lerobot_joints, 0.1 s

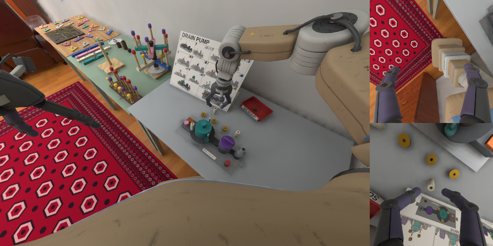R joints 95 16 -115 65 -71 13 71, 461 -255 68, 0 0 -100, 34 94 0, 41, tips 0 -29 146, 0 29 146. L joints 151 40 -122 132 -67 41 -93, 265 241 307, 0 0 -100, 0 -100 0, 126, tips 0 75 146, 0 -74 147. Torso joints 568. Base. Camera 69 -41 566, 53 -6 -84, -15 -99 -2
{"right_j1.pos": 94.9, "right_j2.pos": 15.8, "right_j3.pos": -115.2, "right_j4.pos": 65.4, "right_j5.pos": -71.0, "right_j6.pos": 13.3, "right_j7.pos": 71.0, "right_grip.pos": 32, "right_thumb_x.pos": 0.0, "right_thumb_y.pos": -28.9, "right_thumb_z.pos": 146.0, "right_index_x.pos": 0.0, "right_index_y.pos": 28.5, "right_index_z.pos": 146.5, "left_j1.pos": 151.3, "left_j2.pos": 40.0, "left_j3.pos": -121.6, "left_j4.pos": 131.5, "left_j5.pos": -67.4, "left_j6.pos": 41.0, "left_j7.pos": -93.0, "left_grip.pos": 100, "left_thumb_x.pos": 0.0, "left_thumb_y.pos": 74.6, "left_thumb_z.pos": 146.0, "left_index_x.pos": 0.0, "left_index_y.pos": -74.1, "left_index_z.pos": 146.5, "t1.pos": 568.0, "forward.pos": 0.0, "left.pos": 0.0, "turn_left.pos": 0.0}

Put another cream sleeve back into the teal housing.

{"right_j1.pos": 95.0, "right_j2.pos": 15.9, "right_j3.pos": -115.1, "right_j4.pos": 66.3, "right_j5.pos": -71.0, "right_j6.pos": 12.4, "right_j7.pos": 71.5, "right_grip.pos": 33, "right_thumb_x.pos": 0.0, "right_thumb_y.pos": -28.7, "right_thumb_z.pos": 146.0, "right_index_x.pos": 0.0, "right_index_y.pos": 29.5, "right_index_z.pos": 146.5, "left_j1.pos": 151.3, "left_j2.pos": 40.0, "left_j3.pos": -121.6, "left_j4.pos": 131.5, "left_j5.pos": -67.4, "left_j6.pos": 40.9, "left_j7.pos": -93.1, "left_grip.pos": 100, "left_thumb_x.pos": 0.0, "left_thumb_y.pos": 74.6, "left_thumb_z.pos": 146.0, "left_index_x.pos": 0.0, "left_index_y.pos": -74.1, "left_index_z.pos": 146.5, "t1.pos": 568.1, "forward.pos": 0.1, "left.pos": 0.1, "turn_left.pos": 0.0}
